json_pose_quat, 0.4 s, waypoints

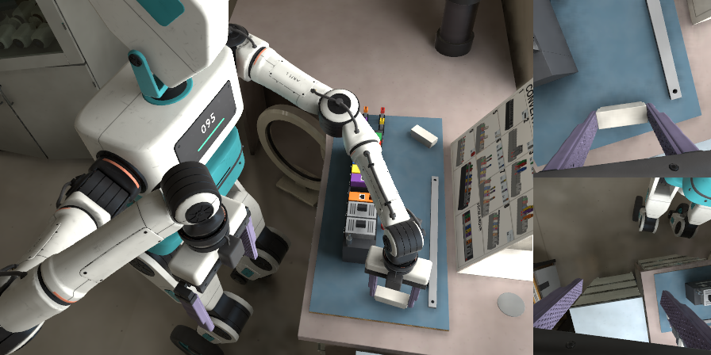R 360 -275 412, 0 0 -100, 0 100 0, 128. L 570 -4 38, 0 0 -100, 99 13 0, 77. Base. Camera 658 -513 1138, -38 50 -78, 87 48 -11
{"right": {"position": [0.360, -0.275, 0.412], "rotation": [0.000, 0.000, 1.000, 0.000], "gripper": 0.128}, "left": {"position": [0.570, -0.004, 0.038], "rotation": [0.001, 0.660, 0.752, 0.001], "gripper": 0.077}, "base": [0.000, 0.000, 0.000]}

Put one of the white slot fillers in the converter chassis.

{"left": {"position": [0.570, -0.004, 0.049], "rotation": [0.001, 0.660, 0.751, 0.001], "gripper": 0.063}}
